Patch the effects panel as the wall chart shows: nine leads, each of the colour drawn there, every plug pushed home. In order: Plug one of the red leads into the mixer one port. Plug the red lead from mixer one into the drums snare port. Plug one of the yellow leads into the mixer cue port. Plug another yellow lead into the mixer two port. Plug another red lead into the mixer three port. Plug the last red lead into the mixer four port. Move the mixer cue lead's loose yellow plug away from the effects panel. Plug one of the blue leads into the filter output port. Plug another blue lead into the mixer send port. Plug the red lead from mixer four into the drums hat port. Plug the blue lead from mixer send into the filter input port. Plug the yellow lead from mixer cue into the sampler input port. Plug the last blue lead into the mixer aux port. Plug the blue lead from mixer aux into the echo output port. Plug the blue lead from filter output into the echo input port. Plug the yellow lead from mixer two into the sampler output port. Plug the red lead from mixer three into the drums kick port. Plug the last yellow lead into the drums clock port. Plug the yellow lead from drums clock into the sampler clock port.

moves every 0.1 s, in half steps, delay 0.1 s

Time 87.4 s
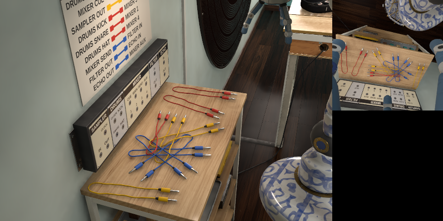C534 R577611519500600500438500422142t500418647i571541647m429541647e616590462

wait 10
R500494500
R500480500e500482500
R500464500e500464500
R500452500e499454502
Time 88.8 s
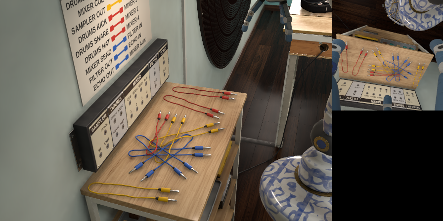C534 R577608519500600500438500422142t500418647i571541647m429541647e616589462

R500448500e497456505
R500452500e498456503
R500462500e502456497
R500478500e504464493
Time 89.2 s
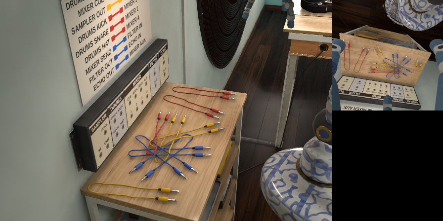C534 R577598519500600500438500422142t500418647i571541647m429541647e616580463

hold
hold
hold
hold
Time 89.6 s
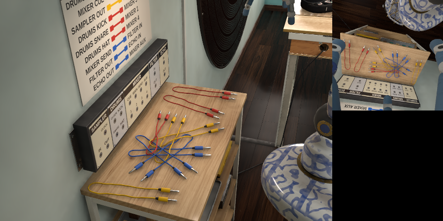C534 R577596519500600500438500422142t500418647i571541647m429541647e616575462

R499500502
R495510504500504500500t500506500i495497500m505497500
R488522509500508500500t500512500i490494500m510494500
R475544516500514500500t500511500i490494500m510494500
R463564525500520500500t500509499i491495499m509495499
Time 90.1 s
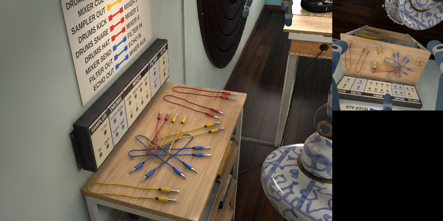C534 R576598520500600500436500424134t500425647i565537647m435538647e616576462

R454580529500526500500t500506500i491495500m509495500
R453586531500530500500t500505500i490495500m510495500
R453590531502532501500t500506500i490494500m510494500
R454590529502532501500t500507500i490494500m510494500
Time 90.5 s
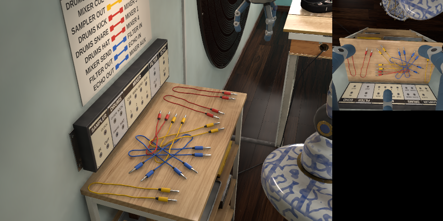C534 R567614525501600499423500436109t500435647i553531647m447531647e614576465

R454592529502532501500t500508500i490494500m510494500
R455594527501532503500t500508500i490494498m510494498
R457596526501532503500t500508500i490494494m510494494
R460594526502532501500t500508500i490494490m510494490
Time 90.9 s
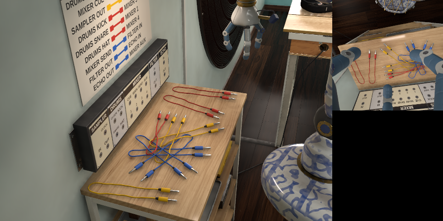C534 R557633531501600499411500455084t500445647i541523646m459523646e609576470

R461596524502532501500t500508500i489494488m511494488
R464598523502532501500t500511495i490494492m510494492
R467598522502532501500t500512491i491495496m509495496
R468600521502532501500t500511488i492495499m508495499
